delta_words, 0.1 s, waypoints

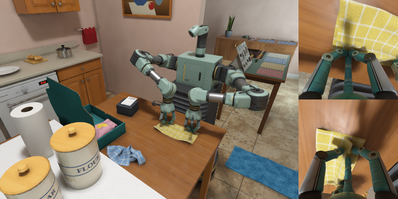R 102 685 909, 0 100 0, 79 0 62, 24, tips 0 -20 147, 17 10 147, -17 10 147. L 247 688 832, 0 100 0, -98 0 -21, 4, tips 0 10 146, 9 -5 147, -9 -5 146. Base. Camera 710, -1 50 87, 100 1 0

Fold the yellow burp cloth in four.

R down 11 tipaway 0 open 1t500500500i500500500m500500499 L down 6 near 1t500500500i499500499m500500500 B500500500
